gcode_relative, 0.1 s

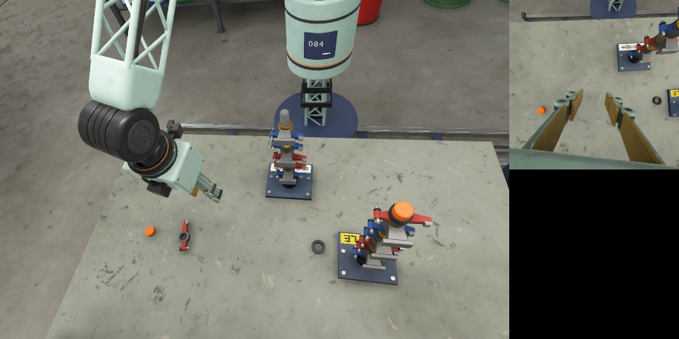R 852 -287 206, -19 5 -98, 20 98 1, 58. Camera 1156 -19 837, -51 -19 -84, -14 98 -14

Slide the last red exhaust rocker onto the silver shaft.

G91 G1 X8.2 Y-13.4 Z-19.0 A0.1 B0.1 C3.1 S58.0
